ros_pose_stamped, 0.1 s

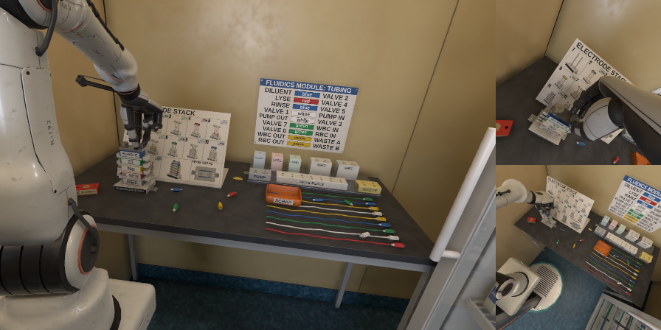R 609 118 181, 0 1 -100, 100 -1 0, 13, tips 21 48 176, 34 81 178, 9 83 177, -14 57 89, -30 56 80. Base. Camera -233 -302 500, 92 4 -39, 8 -99 9
pose: {position: {x: 0.6090, y: 0.1180, z: 0.1813}, orientation: {x: -0.711, y: -0.704, z: -0.003, w: 0.004}}
gripper: {position: 0.0126}
thumb: {thumb_x: 0.0211, thumb_y: 0.0484, thumb_z: 0.1765}
index: {index_x: 0.0340, index_y: 0.0815, index_z: 0.1781}
middle: {middle_x: 0.0088, middle_y: 0.0832, middle_z: 0.1774}
ring: {ring_x: -0.0141, ring_y: 0.0572, ring_z: 0.0892}
little: {little_x: -0.0301, little_y: 0.0563, little_z: 0.0799}
base: {forward: 0.0000, left: 0.0000, turn_left: 0.000}

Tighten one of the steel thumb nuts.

pose: {position: {x: 0.6092, y: 0.1178, z: 0.1818}, orientation: {x: -0.738, y: -0.675, z: -0.002, w: 0.004}}
gripper: {position: 0.0005}
thumb: {thumb_x: 0.0241, thumb_y: 0.0754, thumb_z: 0.1664}
index: {index_x: 0.0307, index_y: 0.0679, index_z: 0.1735}
middle: {middle_x: 0.0087, middle_y: 0.0724, middle_z: 0.1727}
ring: {ring_x: -0.0141, ring_y: 0.0582, ring_z: 0.0852}
little: {little_x: -0.0291, little_y: 0.0573, little_z: 0.0769}
base: {forward: -0.0001, left: 0.0000, turn_left: 0.000}
